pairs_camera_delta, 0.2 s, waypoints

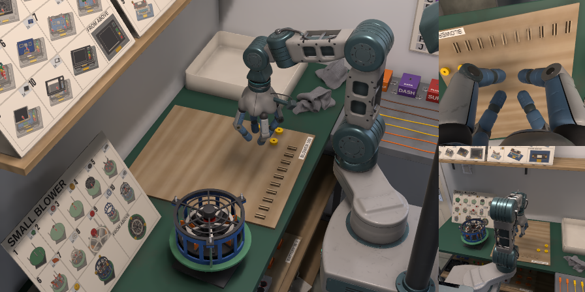R 108 -34 1913, 2 77 64, -97 17 -18, 34, tips 0 -26 157, 26 0 157, 0 26 157, -26 0 158. Base. Camera 2218, -2 -77 -64

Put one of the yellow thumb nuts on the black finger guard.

position x=+23 y=-20 z=+58 rotation rx=+0.4 ry=-4.4 rz=-3.8 grip=+1 thumb thumb_x=+0 thumb_y=+0 thumb_z=+0 index index_x=+0 index_y=+0 index_z=+0 middle middle_x=+0 middle_y=+0 middle_z=+0 ring ring_x=+0 ring_y=+0 ring_z=+0 | base forward=+0 left=+0 turn_left=+0.0
